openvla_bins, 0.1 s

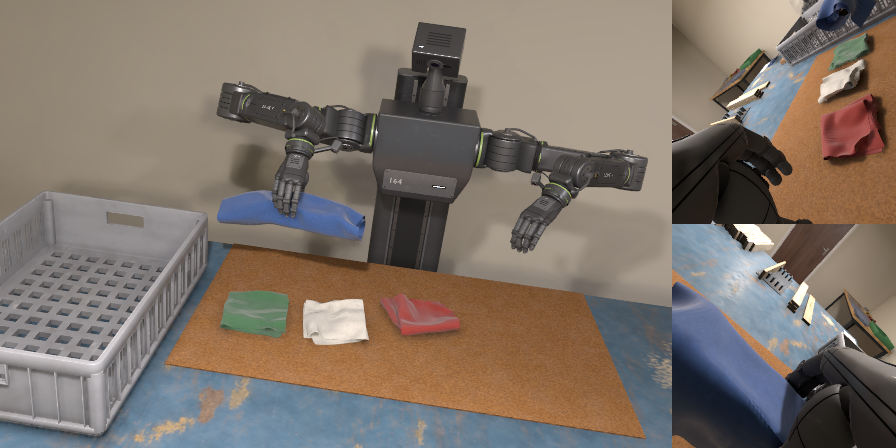R -91 -35 1500, -12 93 34, -17 32 -93, 58, tips 16 -2 105, 17 69 106, 3 68 106, -10 68 102, -23 64 91. L 417 45 1523, -23 93 30, 69 -6 72, 40, tips 13 -13 104, 18 -66 105, 3 -65 105, -11 -66 102, -23 -68 92. Base. Camera 807, 10 -90 -41

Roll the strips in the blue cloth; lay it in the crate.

122 125 119 128 130 129 138 128 128 128 128 128 128 128 128 128 128 128 128 128 128 128 128 128 128 128 128 128 127 128 128 128 128 128 128 128 128 128 128 128 128 128 128 128 128 128 128
